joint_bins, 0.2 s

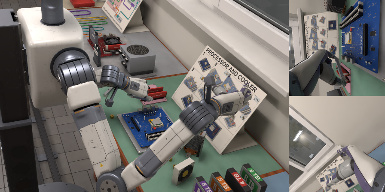R joints 9 42 39 116 -94 66 -116, 499 -393 410, 46 88 -10, 89 -46 -1, 96, tips 15 -12 123, 21 106 124, 4 106 125, -13 107 122, -28 104 102. L joints 10 7 -56 127 -36 -96 -7, 417 43 92, 42 54 -73, -80 60 -1, 58, tips 15 3 125, 15 -96 127, 6 -45 63, -11 -42 56, -22 -42 50. Torso joints 665. Camera -166 -1168 1008, 37 74 -56, 92 -39 8

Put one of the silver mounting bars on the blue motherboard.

128 128 128 128 128 128 128 255 128 128 128 128 128 128 128 128 128 128 128 128 128 128 128 134 132 129 128 152 143 115 115 128 128 128 128 128 128 128 128 128 128 128 128 128 128 128 128
